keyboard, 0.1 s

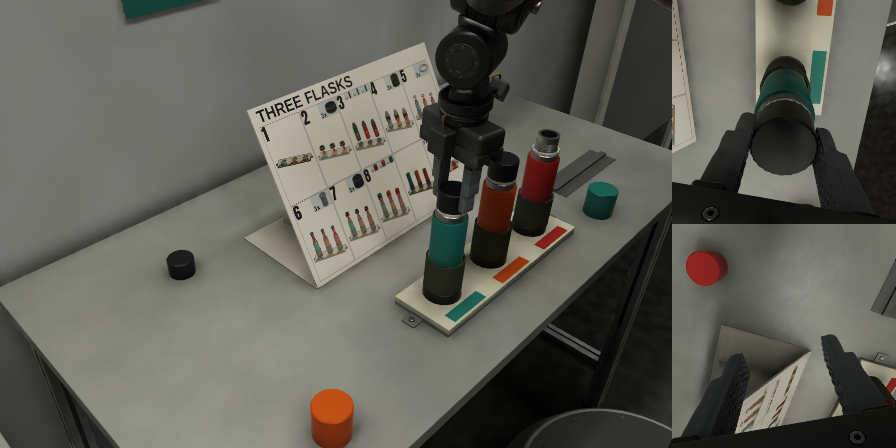R 280 415 1209, 0 100 0, 97 0 -26, 56. L 166 491 756, 0 100 0, 56 1 -83, 43. Base. Camera 687, 0 58 81, 100 0 0

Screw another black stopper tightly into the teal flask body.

L> r1 z13
